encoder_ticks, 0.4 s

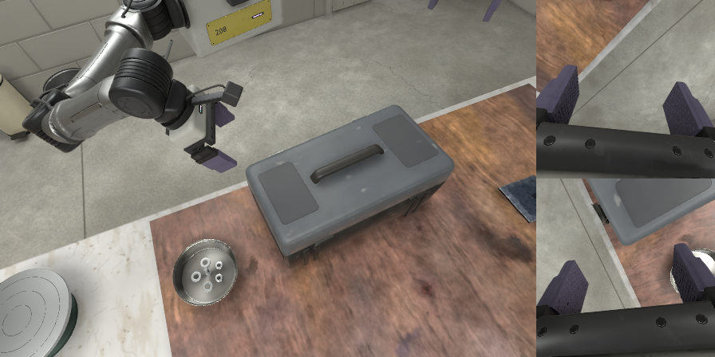R joints 83 52 -56 100 -78 92 -15, 538 -250 298, 17 46 -87, 91 -42 -5, 94. L joints 116 49 -93 88 -69 98 -22, 548 294 354, 8 -15 -99, -89 -45 0, 94. Torso joints 184. Camera 910 -322 732, -50 19 -84, 50 86 -10
2997,2641,1409,3182,1159,3092,1880,94,3369,2610,990,3047,1259,3165,1797,94,184

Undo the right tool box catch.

3040,2625,1342,3213,1125,3072,1997,94,3369,2609,992,3045,1259,3168,1797,94,182
